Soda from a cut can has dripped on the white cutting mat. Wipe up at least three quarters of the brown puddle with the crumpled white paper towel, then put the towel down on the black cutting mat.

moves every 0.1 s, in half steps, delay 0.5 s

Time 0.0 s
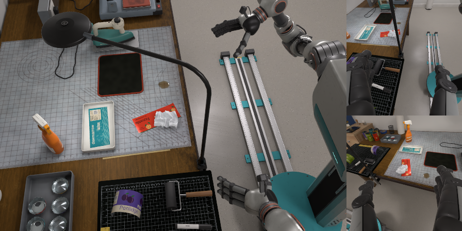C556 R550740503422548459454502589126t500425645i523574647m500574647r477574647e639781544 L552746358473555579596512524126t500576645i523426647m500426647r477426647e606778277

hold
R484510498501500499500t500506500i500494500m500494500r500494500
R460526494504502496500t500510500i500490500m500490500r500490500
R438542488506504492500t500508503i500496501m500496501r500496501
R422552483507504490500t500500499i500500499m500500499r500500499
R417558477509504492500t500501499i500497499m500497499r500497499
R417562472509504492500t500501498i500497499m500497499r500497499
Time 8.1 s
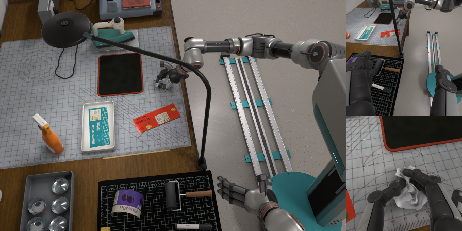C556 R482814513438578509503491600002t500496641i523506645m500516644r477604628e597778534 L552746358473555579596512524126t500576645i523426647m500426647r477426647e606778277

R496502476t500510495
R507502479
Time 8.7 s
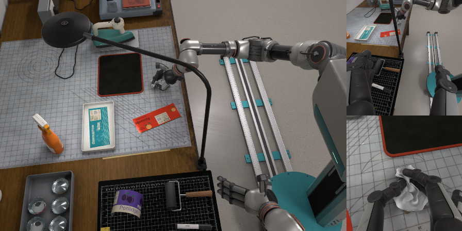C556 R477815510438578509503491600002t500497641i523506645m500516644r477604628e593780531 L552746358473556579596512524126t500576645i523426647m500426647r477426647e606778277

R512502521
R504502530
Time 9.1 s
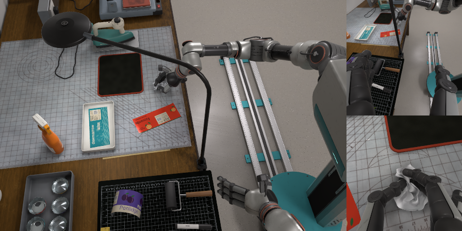C556 R482815508437577509503491600002t500497641i523506645m500516644r477604628e596780533 L552746357473555579596512524126t500576645i523426647m500426647r477426647e606778277

R471502514
R469502499e475508477
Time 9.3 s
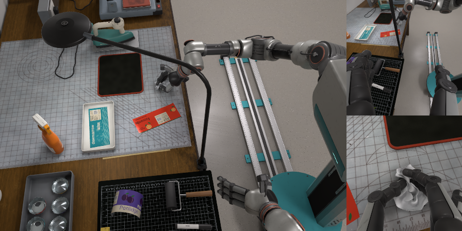C556 R483815510437577509503491600002t500497641i523506645m500516644r477604628e597779534 L552746357473555579596512524126t500576645i523426647m500426647r477426647e606778277

R472502483
R481502471
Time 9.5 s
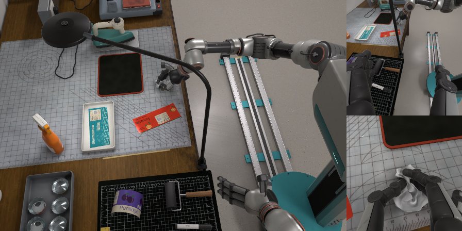C556 R483815513438578509503491600002t500497641i523506645m500516644r477604628e598778535 L552746357473555579596512524126t500576645i523426647m500426647r477426647e606778277

R495502463
R509502463
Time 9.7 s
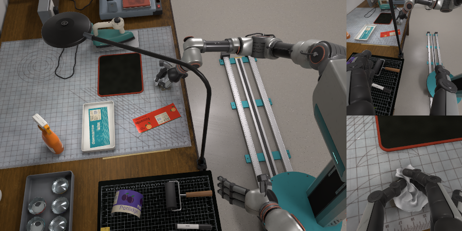C556 R480815515438578509503491600002t500497641i523506645m500516644r477604628e596778534 L552746358473556579596512524126t500576645i523426647m500426647r477426647e606778277

R525502471
R536502482
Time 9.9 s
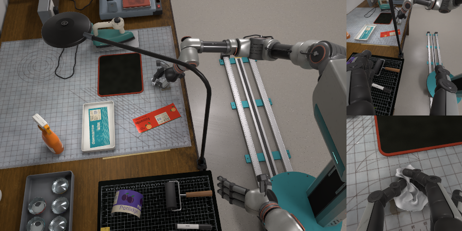C556 R477815513438578509503491600002t500497641i523506645m500517644r477604628e593779531 L552746358473556579596512524126t500576645i523426647m500426647r477426647e606778277

R540502503
R536502523
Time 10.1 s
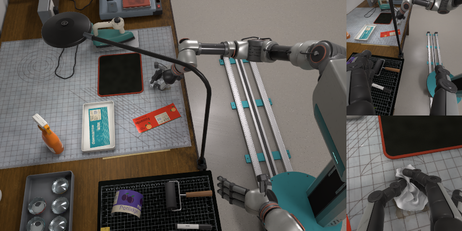C556 R476815510438578509503491600002t500497641i523506645m500517644r477604628e592780530 L552746358473556579596512524126t500576645i523426647m500426647r477426647e606778277

R523502539
R508502548e518490519
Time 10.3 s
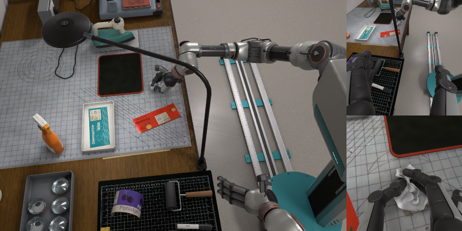C556 R478815506438578509504491600002t500497641i523506645m500517644r477604628e593780530 L552746357473555579596512524126t500576645i523426647m500426647r477426647e606778277

R485502548e501494504
R465502536
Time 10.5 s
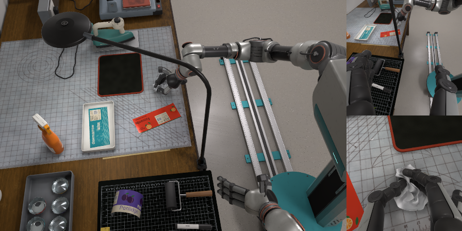C556 R483815506437577509503491600002t500497641i523506645m500517644r477604628e596780532 L552746357473555579596512524126t500576645i523426647m500426647r477426647e606778277

R453502515
R453502495
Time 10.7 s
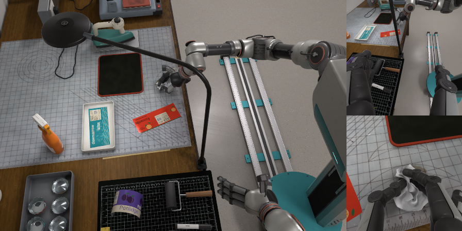C556 R485815510437577509503491600002t500497641i523506645m500517644r477604628e599779535 L552746357473555579596512524126t500576645i523426647m500426647r477426647e606778277

R462502473
R475502457
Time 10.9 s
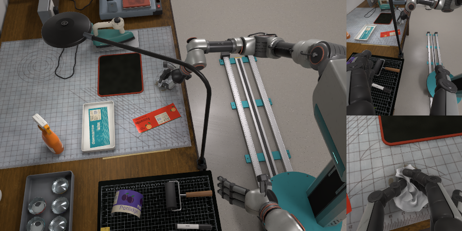C556 R485815515438578509503491600002t500497641i523506645m500517644r477604628e600778536 L552746357473555579596512524126t500576645i523426647m500426647r477426647e606778277

R495502449
R516502451
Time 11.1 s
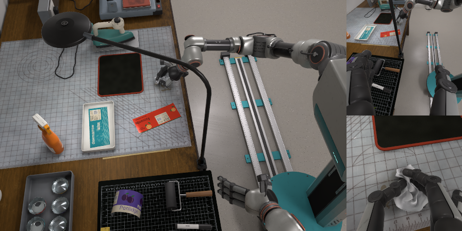C556 R480815517438578509503491600002t500497641i523506645m500517644r477604628e596778534 L552746358473556579596512524126t500576645i523426647m500426647r477426647e606778277

R535502464e520514503
R546502484
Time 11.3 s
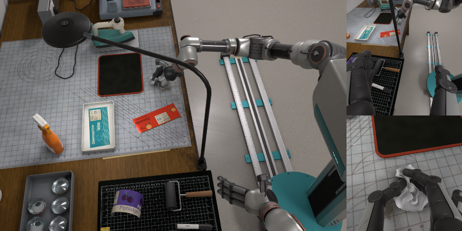C556 R475815515438578509503491600002t500497641i523506645m500517644r477604628e592778531 L552746358473556579596512524126t500576645i523426647m500426647r477426647e606778277

R544502508
R535502530
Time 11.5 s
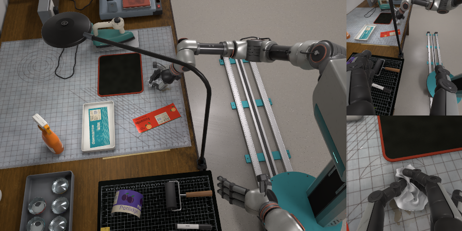C556 R474815509438578509503491600002t500497641i523506645m500517644r477604628e590779529 L552746358473556579596512524126t500576645i523426647m500426647r477426647e606778277

R516502543
R498502544
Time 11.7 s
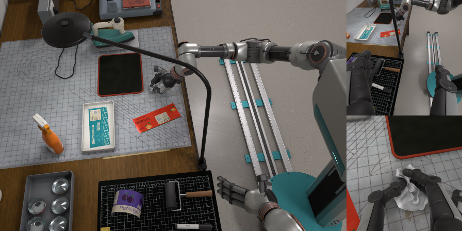C556 R478815505438578509503491600002t500497641i523506645m500517644r477604628e592781529 L552746357473555579596512524126t500576645i523426647m500426647r477426647e606778277

R482502534
R474502522
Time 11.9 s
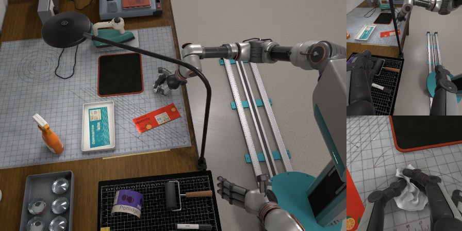C556 R483815505437577509503491600002t500497641i523506645m500517644r477604628e596781532 L552746357473555579596512524126t500576645i523426647m500426647r477426647e606778277

R481502512
hold
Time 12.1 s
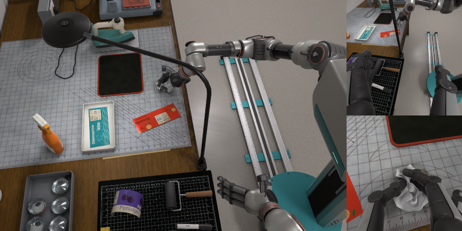C556 R485815509437577509503491600002t500497641i523506645m500517644r477604628e599779535 L552746357473555579596512524126t500576645i523426647m500426647r477426647e606778277

R499502501
hold
